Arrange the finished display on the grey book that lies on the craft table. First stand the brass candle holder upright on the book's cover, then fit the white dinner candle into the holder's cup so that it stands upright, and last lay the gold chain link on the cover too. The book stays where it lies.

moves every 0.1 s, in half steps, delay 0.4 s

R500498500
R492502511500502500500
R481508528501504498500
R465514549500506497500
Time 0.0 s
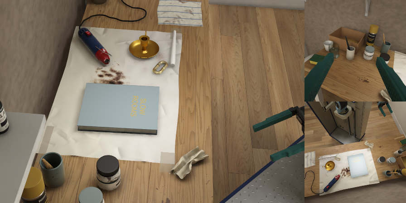C545 R571702415408529472470497595080e621618492

R449520570500510497500
R436524587501512496500
R430526595501512496500
R430530598501514496500
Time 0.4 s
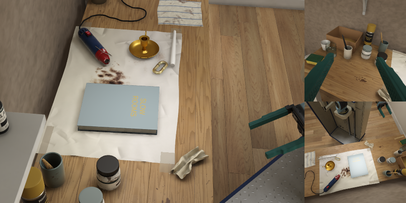C545 R567704421408529475473497596080e621617495

R432530599500514493500e480500535
R435530601500514493500
R438530604501514496500
R441532603501514496500
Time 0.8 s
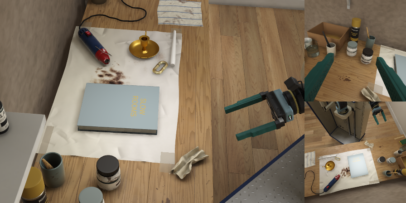C545 R552710441407532484482498598080e619616502

R443534605499514494500
R444534606499514494500
R447534606499514494500
R450534608499516494500
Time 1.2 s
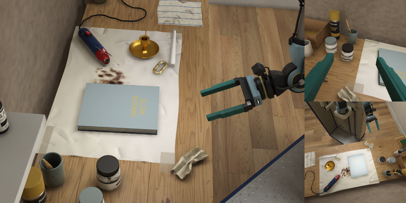C545 R538718464407537493492498600080e614616509

R455536609501516496500
R459536610501514496500e465520549
R461536611499514494500
R464536613499514494500
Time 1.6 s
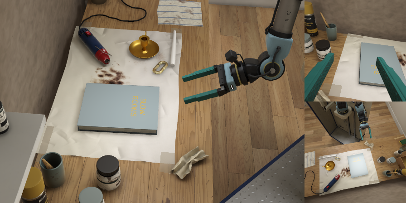C545 R527726488409541503503499600080e607619517

R468538611498514496500
R471538611498514496500
R474538613499514494500
R477538616499514494500
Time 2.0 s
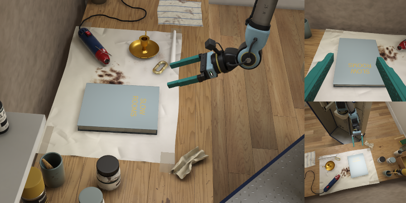C545 R518734512411544513514498599080e601623528

R481540614498514496500
R484540613498514496500e484534573
R487540616498514496500e497542606
R490540616498512496500e510552631
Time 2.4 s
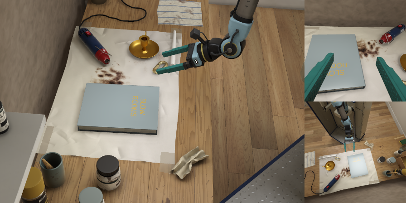C545 R512743538415548522524499597080e595629540

R494542614498512496500e522560635
R497540613498512496500e531562621
R498538612498512496500e532560603
R496534600498512496500e528552582
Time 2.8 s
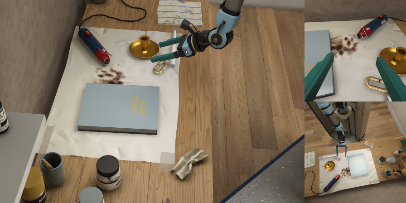C545 R509752564419551529534500594080e594639562

R497530586497510498500e522544560
R499524564498508499500e515532539
R499516547e509522524
R499508527498502499500e506512512
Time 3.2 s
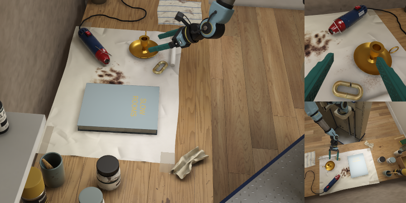C545 R509761588424555536543499590080e601651585

R502502511e502504504
Re500502500
hold
hold
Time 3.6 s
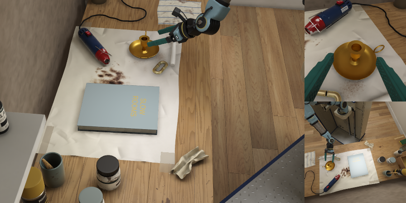C545 R508765599427556538546500589080e604657592

hold
hold
R502498497
hold
R501496498
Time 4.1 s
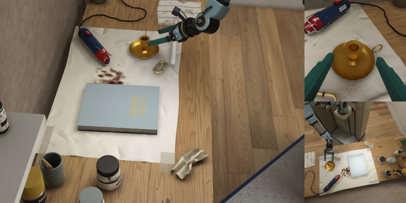C545 R508766600427556538547500588080e604657592

hold
R500498500
R497502500502502501476
R488512506
R477524510500500500500
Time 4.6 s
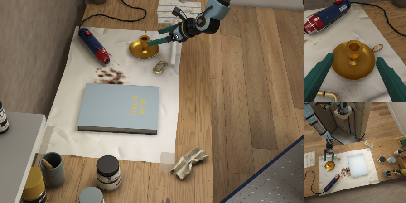C545 R509765599427556538547500589080e604656592

R463536515e479546514
R457542517e475556516
R458540518e478556516
R467532517e482546511
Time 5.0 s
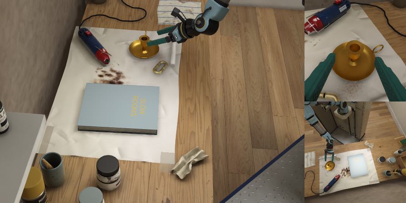C545 R507767600427556539547500588065e602660592

R473526515e485536506
R480518510e489528504
R489508504e494514501
Re497506500
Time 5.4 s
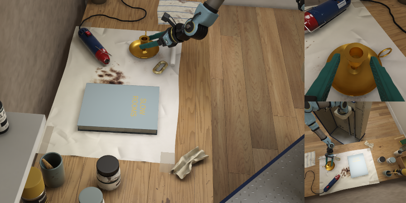C545 R498776604427556539547500588056e597671595

hold
R502498501501500498500
hold
R501496498
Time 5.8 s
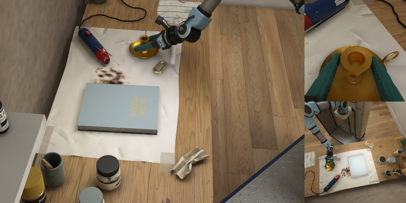C545 R494780606427556539547500588056e595675596

R501498498500500500460
R500498500500500500460
R500498500500500500460
R503498500500500500460
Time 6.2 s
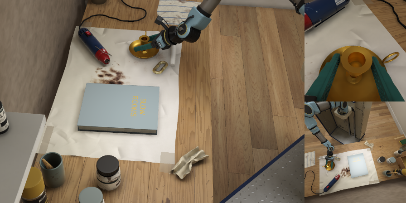C545 R494780607427556539547499588056e595675595

R503498500500500500466
hold
R500494497
R498478493
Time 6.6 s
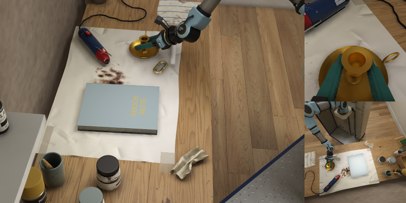C545 R494780606427556539547499588030e595675595

R495458484500498500500
R492438471
R486426456500498500500
R479432436500496500500
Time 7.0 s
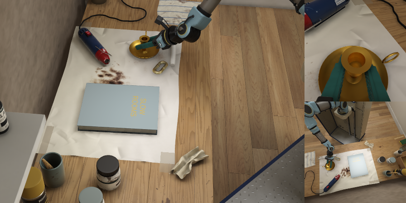C545 R494779606427556539547499588030e595673595

R474448422502496501500e483466457
R471470410502496501500e472484458
R469488406500496500500
R466494403500494500500
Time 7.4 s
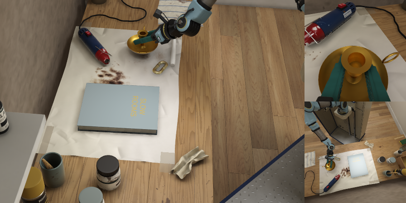C545 R491766598427556538545499589030e594661587

R467498405500494500500
R468498403499496502500
R468498403499496502500e462512454
R467498402500494500500e464514452
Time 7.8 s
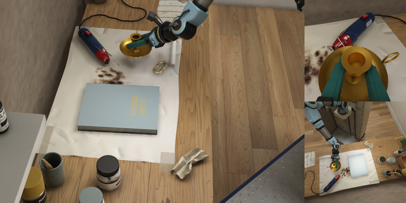C545 R484761578425556536542499591030e586659576

R468498403500494500500e464512448
R468496403500494500500e466514446
R469498406500494500500e467516447
R469500406500496500500e467520445
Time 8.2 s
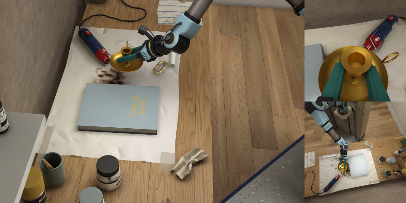C545 R476761557424556532539500592030e577661566

R471504410500496500500e468524446
R477524427500496500500e470534457
R484538452e473542472
R493540477
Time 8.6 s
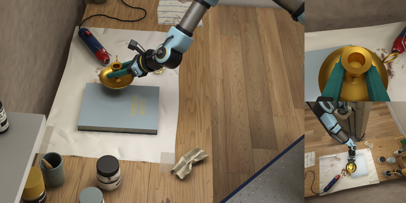C545 R468761536422556529535500594030e570665553

R499530494
R502514501
R503504500500498500500
R503498500
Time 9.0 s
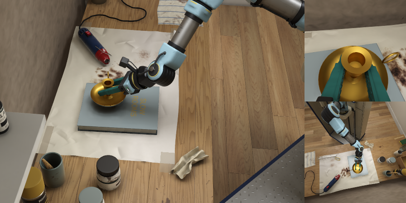C545 R463767522422556528533499594030e564673546

hold
hold
hold
R502496501
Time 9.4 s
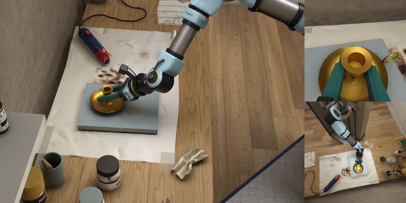C545 R463771522422556527532500595030e563674547

R502496504
hold
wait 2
R501500498
R501504498
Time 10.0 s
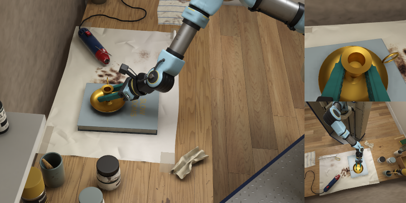C545 R463771522422556527532500595030e563674547

R502506501
R502506501
R500508500
R501508498
R502498501
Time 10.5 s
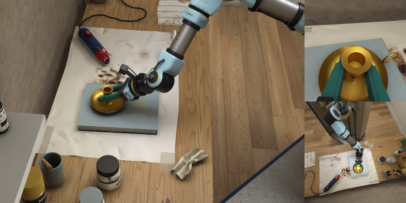C545 R463772522422556527532499595030e563675547

hold
R501496498
R501496498
hold
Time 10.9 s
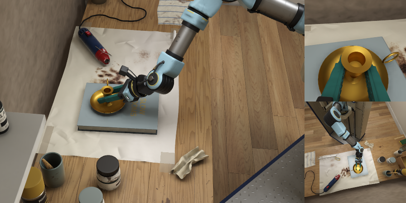C545 R463773522422556527533500595030e563676547

hold
R503498500500500500530
hold
hold
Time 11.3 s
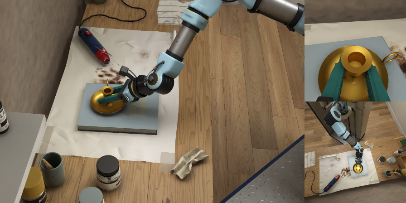C545 R463773522422556527532500595030e563676547

hold
hold
hold
R500496500
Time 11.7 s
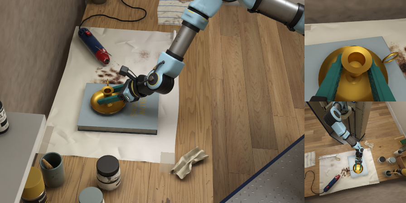C545 R463773522422556527532499595049e563676547

R510486497
R520472493500502500500
R536452490500504497500
R548436486498504496500
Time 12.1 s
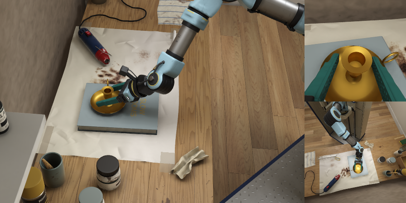C545 R463773522422556527532499595060e563676547

R557436508496512489500e537428508
R561452539491522476500e542434517
R557472564484530468500e539448525
R550488576481534465500e530468533
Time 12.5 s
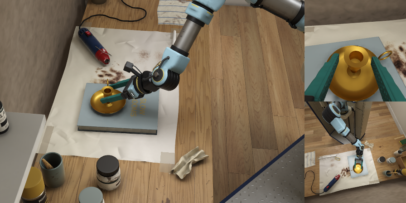C545 R470763520423557528534500594060e567665546

R545498582478536466500e524486544
R545500580477536467500e523498553
R548500579474536468500e522508560
R550502576470536470500e523514565
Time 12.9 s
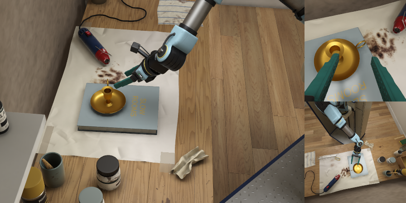C545 R483756532444575535553500585060e575653551

R550506573469536471500e523520568
R553506573469536474500e527524571
R554508571467534477500e531528574
R556510568466534479500e536532575
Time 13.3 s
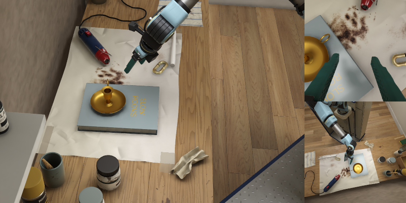C545 R493757549473592529574500567060e581654564

R557512567465536480500
R557514567464536485500
R560516566463536486500
R561518565461534488500
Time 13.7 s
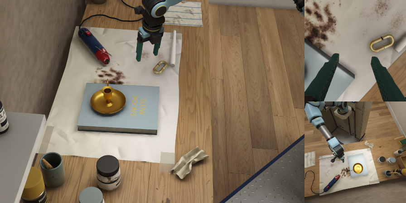C545 R505759565495599509589500545060e588660580

R558518562460534492500
R555518562461534495500e571560575
R547530551465530496500e561564562
R535546537471526498500
